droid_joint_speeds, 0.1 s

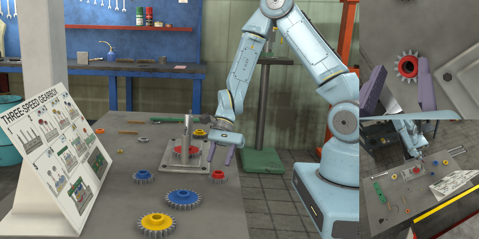R joints 48 38 34 135 62 24 23, 446 -18 64, 27 58 -77, 89 -45 -2, 46. Torso joints 513. Base. Camera 486 965 448, 6 -96 -26, -100 -7 2

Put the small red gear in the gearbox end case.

[0.00, 0.00, 0.00, 0.00, 0.00, 0.00, 0.00, 0.37, 0.000, 0.000, 0.000, 0.00]
